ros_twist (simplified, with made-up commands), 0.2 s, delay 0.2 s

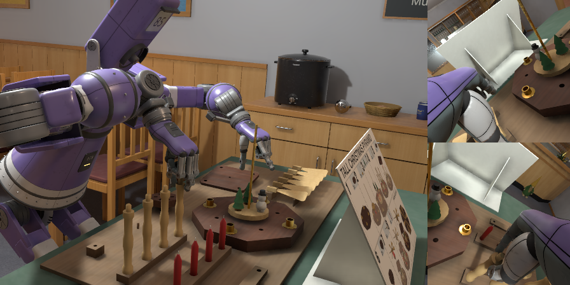R 451 -161 152, 1 0 -100, 98 -18 1, 12, tips 15 28 125, 15 66 125, 7 44 74, -10 40 66. L 496 197 108, 24 -10 -97, -90 35 -26, 72, tips 15 12 123, 15 -106 124, 6 -44 74, -10 -40 66. Base. Camera 912 -962 485, -42 87 -25, 89 45 6

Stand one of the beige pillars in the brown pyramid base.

right_twist: {linear: {x: 0.000, y: 0.000, z: 0.000}, angular: {x: 0.00, y: 0.00, z: 0.00}}
right_gripper: {position: 0.000}
right_thumb: {thumb_x: 0.000, thumb_y: 0.005, thumb_z: 0.000}
right_index: {index_x: 0.000, index_y: -0.006, index_z: 0.000}
right_middle: {middle_x: 0.000, middle_y: 0.000, middle_z: 0.000}
right_ring: {ring_x: 0.000, ring_y: 0.000, ring_z: 0.000}
left_twist: {linear: {x: 0.000, y: 0.000, z: 0.000}, angular: {x: 0.00, y: 0.00, z: 0.00}}
left_gripper: {position: 0.072}
left_thumb: {thumb_x: 0.000, thumb_y: 0.000, thumb_z: 0.000}
left_index: {index_x: 0.000, index_y: 0.000, index_z: 0.000}
left_middle: {middle_x: 0.000, middle_y: 0.000, middle_z: 0.000}
left_ring: {ring_x: 0.000, ring_y: 0.000, ring_z: 0.000}
cmd_vel: {linear: {x: 0.000, y: 0.000}, angular: {z: 0.00}}
